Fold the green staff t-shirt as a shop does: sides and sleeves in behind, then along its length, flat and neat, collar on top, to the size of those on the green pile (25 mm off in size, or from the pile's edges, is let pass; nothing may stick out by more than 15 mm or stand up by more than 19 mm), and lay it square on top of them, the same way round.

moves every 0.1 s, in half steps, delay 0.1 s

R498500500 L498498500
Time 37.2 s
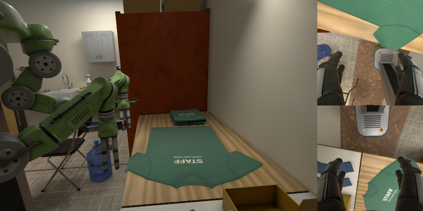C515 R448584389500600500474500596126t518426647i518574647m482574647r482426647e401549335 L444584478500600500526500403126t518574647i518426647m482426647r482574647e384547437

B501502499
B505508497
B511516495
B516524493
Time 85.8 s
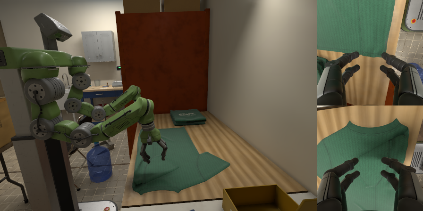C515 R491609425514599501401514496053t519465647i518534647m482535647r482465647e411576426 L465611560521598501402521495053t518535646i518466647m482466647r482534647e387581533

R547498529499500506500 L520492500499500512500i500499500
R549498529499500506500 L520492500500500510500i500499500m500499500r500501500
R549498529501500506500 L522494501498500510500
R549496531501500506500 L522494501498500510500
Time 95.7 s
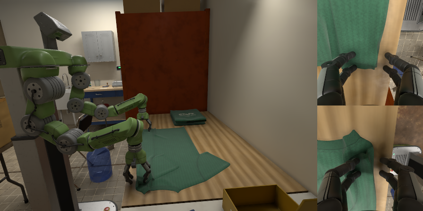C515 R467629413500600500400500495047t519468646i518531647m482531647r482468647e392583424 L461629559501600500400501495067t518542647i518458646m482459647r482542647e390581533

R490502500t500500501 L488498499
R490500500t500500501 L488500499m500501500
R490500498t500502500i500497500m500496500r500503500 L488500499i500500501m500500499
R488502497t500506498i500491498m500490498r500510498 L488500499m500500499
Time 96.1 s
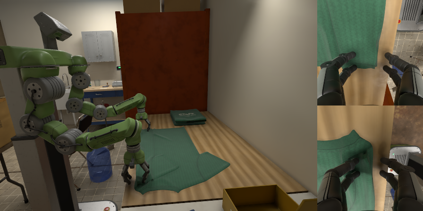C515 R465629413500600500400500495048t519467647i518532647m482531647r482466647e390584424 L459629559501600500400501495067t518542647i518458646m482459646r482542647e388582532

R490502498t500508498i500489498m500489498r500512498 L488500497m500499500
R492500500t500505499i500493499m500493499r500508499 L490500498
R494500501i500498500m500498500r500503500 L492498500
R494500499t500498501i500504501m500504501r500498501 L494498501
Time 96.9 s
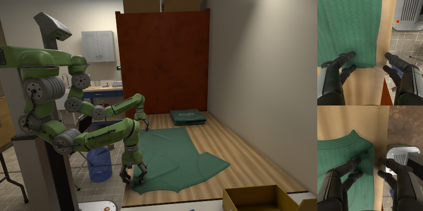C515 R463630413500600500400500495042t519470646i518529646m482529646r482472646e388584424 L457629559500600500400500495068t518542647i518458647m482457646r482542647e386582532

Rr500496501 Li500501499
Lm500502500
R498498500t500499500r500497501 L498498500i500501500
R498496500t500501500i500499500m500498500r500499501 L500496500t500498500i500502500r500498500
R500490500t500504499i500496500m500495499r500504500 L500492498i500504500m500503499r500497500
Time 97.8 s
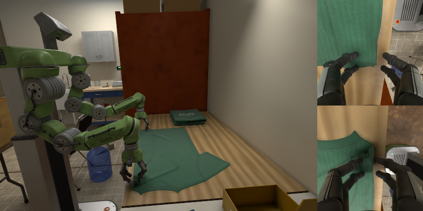C515 R463627413500600500400500495017t519482644i518515643m482514643r482485643e389582424 L458627559500600500400500495056t518537646i518465646m482463647r482536646e387581532

R504494499t500495503i500507504m500507504r500493504 L507496497t500497500i500504500m500505500r500495500
R507498497t500491505i500513507 L507496495t500499500i500501500m500501500r500499500
R509498498t500492505i500512507m500512507r500488507 L507498495t500496499i500504499m500505499r500495499
R509498498t500501500i500500501m500500501r500501501 L505498497t500491499i500512498m500512498r500488498
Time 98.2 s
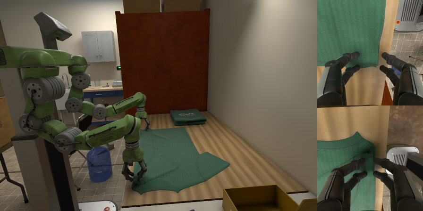C515 R465626413500600500400500495023t519480647i518519646m482519646r482481646e391582424 L460627558500600500400500495051t518534646i518468646m482467647r482533646e389580532

R507498497t500501500i500500501m500500501r500501500 L504500499t500496500i500503500m500504500r500497500
R502502498t500503499i500497499m500497499r500504499 L504500501t500497500i500503500m500504500r500496500
R502504500t500505499i500493498m500493498r500507498 L504502501i500498501m500498501r500502501
R500508500t500499500i500499500m500499500r500499500 L502504500i500499501
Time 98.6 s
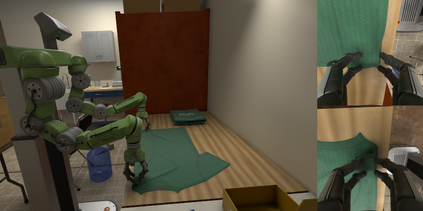C515 R466627412500600500400500495013t519484646i518514645m482514645r482486646e392582423 L461627558500600500400500495040t518529646i518473646m482473646r482527646e390580533

R500510500t500502500i500496499m500495499r500504499 L502504500i500500501m500500501r500500501
R500510500t500499501i500503501m500503501r500496501 L502504498t500498500i500503500m500504500r500496500
R498508500i500503501r500498501 L502504498t500493499i500510498m500511498r500489498
R498508500 L500506500t500489497i500516495m500517495r500484495
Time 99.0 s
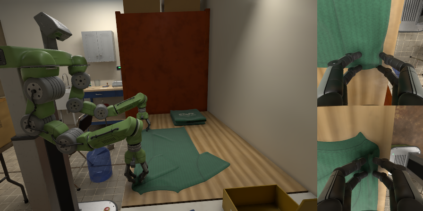C515 R466629412500600500400500495016t519484647i518515646m482515646r482484646e392583423 L462629558500600500400500495032t518525646i518477646m482478646r482522646e390580533

R498508500 L500506500t500492498i500512497m500512497r500489497
R498506500 L500504500t500496500i500505499m500505499r500495499
Rm500502501 L500502500i500499502m500499502r500501502
R498504500r500499500 Lt500500501i500497502m500497502r500502502
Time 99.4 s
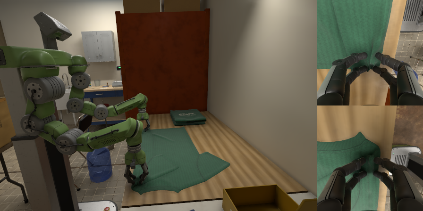C515 R467630412500600500400500495016t519484647i518516646m482516646r482485646e392583423 L462629558500600500400500495019t518519645i518484645m482484645r482515645e390581533

Lt500500501i500497502r500502502
Rt500499500m500502501r500498501 L498500500
Lr500502501
Lm500499501
Rm500503501r500498501
Ri500501501r500497501 Li500499501m500499501
hold
Rt500499501i500502501m500503501r500496501 Lt500501501i500498501m500498501
Rm500503501 L500500500m500497501r500503501
R500504500t500497500i500504500m500505501r500494501 Lt500503501i500495501m500494501r500506501
Rt500496500 L502500500t500503500i500495500m500494500r500506501
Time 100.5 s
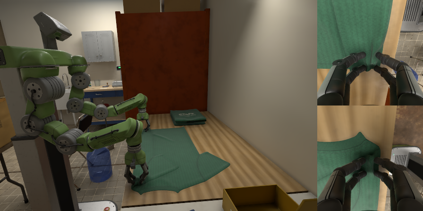C515 R467630412500600500400500495018t519483647i518517647m482518647r482483647e392583423 L462629558500600500400500495023t518520647i518482646m482482646r482518646e390581533

R502504500t500495500i500506500m500506501r500493501 L502502498t500505500i500493500m500492500r500508501
Rt500495500i500505500m500505500r500493501 L502502498t500503500i500493500m500493500r500507501
R502504500t500495500i500506500m500506500r500492501 L502500500t500504500i500492501m500492501r500508501
R502504500i500505500r500492501 L502500500t500502500m500493501r500507501
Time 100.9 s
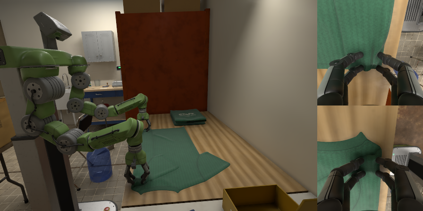C515 R467630412500600500400500495027t519478646i518522646m482522647r482480646e393583423 L463629558500600500400500495034t518525647i518475646m482475646r482524647e391581533

R502502500t499495500i500506500m500506500r500490501 Lt500503500i500493500m500493500r500508500
R502502500m500504500 L502500498i500495500m500494500
R502502500t500496500i500501500m500501500r500491501 Lt500503500i500494500m500493500r500507499
R502502500t500498500i500499500m500498499r500497500 L502500500r500501500
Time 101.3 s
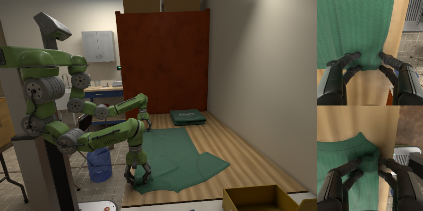C515 R468630412500600500400500495037t518473646i518527646m482527647r482474646e393583423 L463629558500600500400500495043t518528647i518469646m482469646r482532647e392581533

R502502500r500497500 L502500500t500503500i500495500m500494500
R502502500t500501500m500499500r500500501 L502500500
R502502500i500501500m500501500 L502500500t500504500i500495500m500495500r500501500
R502502500r500499501 L502500500i500496500m500497501r500501500
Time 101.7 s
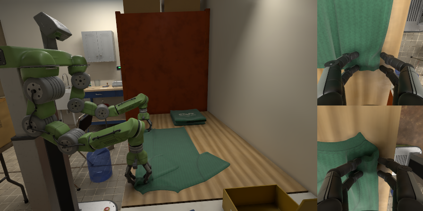C515 R469630412500600500400500495036t518474646i518526646m482526646r482476646e394583423 L464629558500600500400500495051t518532647i518465646m482464646r482532647e392581533

R502502500t500498500i500503500m500502500r500497500 Lt500503500i500496500m500497501r500502500
R502502500m500502500r500496500 L500500500
Rr500495500 L500500500m500499501
Rt501498500r500494501 Li500499501m500500501
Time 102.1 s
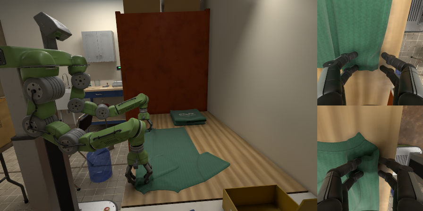C515 R469630412500600500400500495040t518472646i518528646m482528646r482475645e395583423 L464629558500600500400500495055t518534647i518463646m482463647r482533647e392581533

Rt501498500 Li500500501m500501500
Rt501498501r500495502 Li500501501m500501500
Rr500495502 Lm500502500
Rt500499501 Li500501500m500502500
Li500502500
Rr500496501 Lm500503500
hold
Rt499500500r500495501 Li500502500
Lm500503499
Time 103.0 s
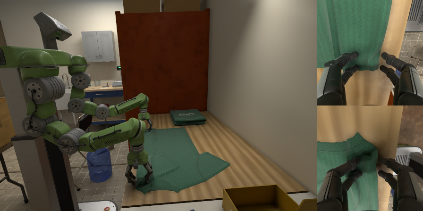C515 R469630412501600500400501495042t519471647i518529646m482528646r482472646e395583423 L464629558501600500400501495053t518534647i518465647m482465647r482534647e392581533

Li500502499
hold
Rt500501500
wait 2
Rr500496501 L498500500i500499500m500500501
R494504501 L496500499m500499501
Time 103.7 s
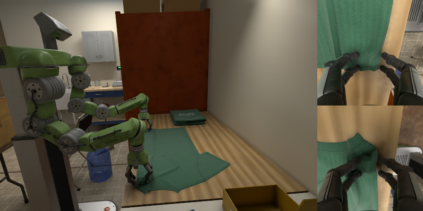C515 R469630412501600500400501495041t518471647i518529646m482528646r482471646e395583423 L464630558500600500400500495051t518534647i518467646m482467646r482534647e392581533

R492502500 L492500498i500499501
R490502500r500497501 L488500499
R488504499 L488500499
R488504499t501501500r500500501 L488500499
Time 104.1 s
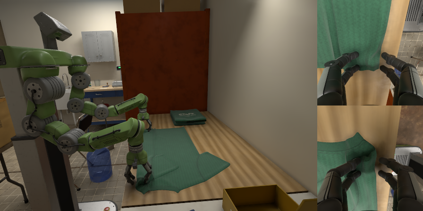C515 R468630412501600500400501495041t518471647i518529646m482528646r482468647e393583423 L463629558501600500400501495052t518534647i518465647m482466647r482534647e391581533

R486504499 L486500499
R486504499r500503500 L486500499
R486504499t500500499r500504500 L486500497
R486504499r500505500 L488500497
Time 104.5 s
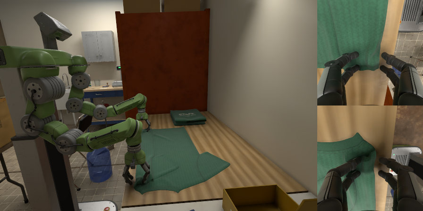C515 R466630412501600500400501495041t519472647i518529646m482528646r482468647e391584424 L460629558501600500400501495053t518534647i518465647m482466647r482534647e388581532

R486504499r500505500 L488500499
R488504499r500505500 L490500500
L492500498i500501499m500501499
R494502501r500504499 L494498499
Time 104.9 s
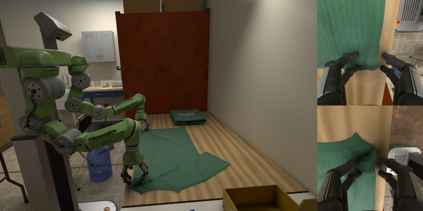C515 R464630412501600500400501495041t519472646i518529646m482528646r482471647e390584424 L458629558501600500400501495052t518534647i518466647m482466647r482534647e387581532

R494498501 L496496499
R496492499i500499500m500499500r500504499 L498490500i500502500
R498484500t500503500i500493499m500494499r500507499 L498484500i500501500
R498480500t500507498i500488497m500489497r500511497 L498480500t500499500m500500501
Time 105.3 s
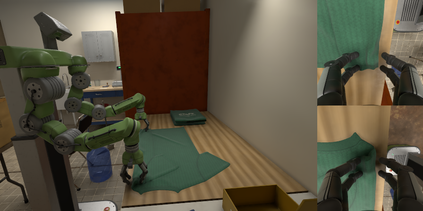C515 R464628412500600500400500495039t519472646i518527646m482527646r482475646e390583424 L458628558500600500400500495051t518534647i518467646m482467646r482534647e387580532

R498480500t500500501i500501500m500501500r500497500 L498480502r500499500
R498482498t500500501i500502501m500502501r500496501 L500482502t500497500i500502501m500503501r500497500
R498484498i500505502r500494502 L500486502t500496499i500505499m500506499r500494499
R501488496t500503500i500499501m500499501r500501501 L500488502t500499500i500500501m500501500r500499500
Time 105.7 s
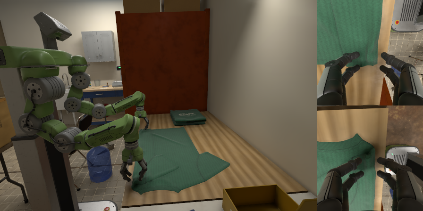C515 R464624412500600500400500495035t519474647i518525646m482525646r482475646e390581424 L458624558500600500400500495047t518531647i518468647m482469647r482531647e387579532

R501492494i500495499m500496499r500505499 L500490502t500496500i500504500m500504500r500496500
R500492492t500501500i500499500m500500501r500501500 L500492502t500494499i500508499m500508499r500492499
R500494492t500504500i500496500m500496500r500504500 L500494502t500499500i500501500m500501500r500499500
R499494494t500506498i500492498m500491498r500508498 L500494502t500496500i500504500m500504500r500496500
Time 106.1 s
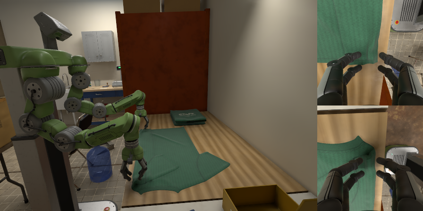C515 R464623411500600500400500495030t519477646i518523646m482524647r482477646e391580423 L458623558500600500400500495036t518527646i518474646m482475646r482525646e388578532

R499496494t499500500i500500501m500499500r500500501 Lt500497501i500504501m500504501r500496501
Rt500503500i500497500m500496500r500503500 Lt500492500i500509500r500492500
R500502498t500502501i500498501m500498501r500502501 L498500500t500495500i500505500m500505500r500495500
Ri500495500r500504500 L498502500t500495500i500505500m500506500r500495500
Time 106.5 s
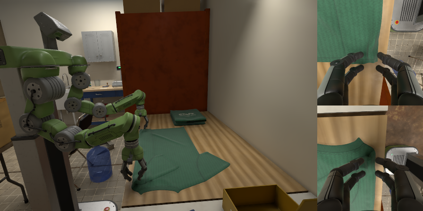C515 R465623410500600500400500495022t518481646i518519646m482518646r482481646e391580423 L459622559500600500400500495026t518521646i518479647m482478647r482521646e388577532

R498504500t500504500m500497500r500504500 L500504500t500495500i500505500m500506500r500495500
Rt500504499i500494498m500493498r500506498 L500504500t500496499i500506498m500507498r500494498
R498504500t500500501i500500501m500500501r500500501 L498504500t500490497i500515495m500515495r500485495
R498504500t500501500i500498500m500498500r500502500 L496504499t501500500i500501500m500501500r500500501
